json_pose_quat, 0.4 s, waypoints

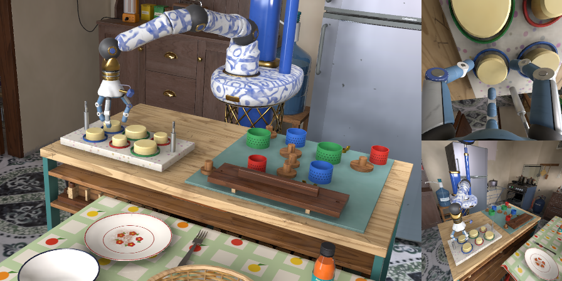R 639 -244 64, 2 3 -100, 79 -61 0, 71, tips 0 -44 146, 38 22 146, -38 22 147. Base. Camera 2033 784 698, -84 -39 -38, -44 90 6
{"arm": {"position": [0.639, -0.244, 0.064], "rotation": [0.008, -0.897, -0.441, -0.015], "gripper": 0.071, "thumb": [0.000, -0.044, 0.146], "index": [0.038, 0.022, 0.146], "middle": [-0.038, 0.022, 0.147]}, "base": [0.000, 0.000, 0.000]}

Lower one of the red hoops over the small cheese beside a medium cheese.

{"arm": {"position": [0.624, -0.199, 0.124], "rotation": [0.011, -0.880, -0.474, -0.024], "gripper": 0.072}}
